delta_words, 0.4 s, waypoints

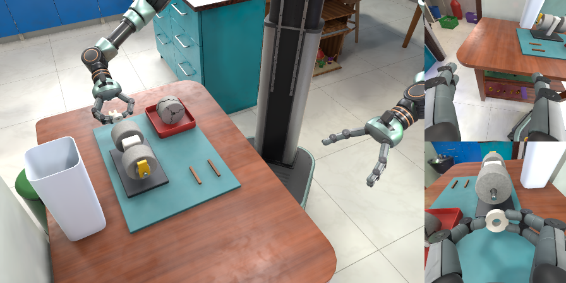R -308 650 787, 41 41 -81, -89 0 -45, 27, tips 0 -22 129, 12 22 130, -12 22 131. L 329 612 567, -79 44 -43, -50 -4 86, 126, tips 0 75 145, 12 -74 147, -12 -74 147. Base. Camera 731, -2 69 72, 100 3 0

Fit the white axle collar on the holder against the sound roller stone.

R right 13 up 2 near 21 tipnear 16 tipright 8 close 14t500513494i500488495m500488495 L right 0 B500500500
